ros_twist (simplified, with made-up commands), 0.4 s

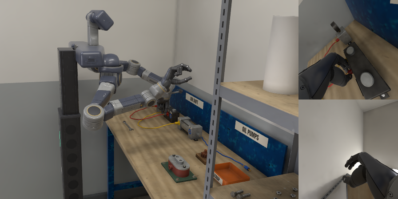R 421 -418 468, 79 -59 19, 17 50 85, 26, tips 15 27 124, 24 68 125, 7 68 125, -10 40 66, -21 39 60. L 573 179 53, -1 -14 -99, -2 -99 14, 7, tips 12 -35 123, 24 -58 127, 6 -55 127, -10 -42 57, -22 -42 51. Base. Camera -273 -1686 745, 35 90 -28, 94 -35 3

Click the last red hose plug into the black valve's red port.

right_twist: {linear: {x: 0.001, y: -0.001, z: -0.001}, angular: {x: 0.00, y: 0.00, z: 0.00}}
right_gripper: {position: 0.026}
right_thumb: {thumb_x: 0.000, thumb_y: 0.000, thumb_z: 0.000}
right_index: {index_x: 0.000, index_y: 0.000, index_z: 0.000}
right_middle: {middle_x: 0.000, middle_y: 0.000, middle_z: 0.000}
right_ring: {ring_x: 0.000, ring_y: 0.000, ring_z: 0.000}
right_little: {little_x: 0.000, little_y: 0.000, little_z: 0.000}
left_twist: {linear: {x: -0.011, y: 0.003, z: 0.000}, angular: {x: 0.00, y: 0.01, z: 0.02}}
left_gripper: {position: 0.000}
left_thumb: {thumb_x: 0.000, thumb_y: 0.000, thumb_z: 0.000}
left_index: {index_x: -0.003, index_y: 0.003, index_z: 0.001}
left_middle: {middle_x: 0.000, middle_y: 0.000, middle_z: 0.000}
left_ring: {ring_x: -0.002, ring_y: -0.004, ring_z: -0.004}
left_little: {little_x: 0.000, little_y: 0.000, little_z: 0.000}
cmd_vel: {linear: {x: 0.000, y: 0.000}, angular: {z: 0.000}}
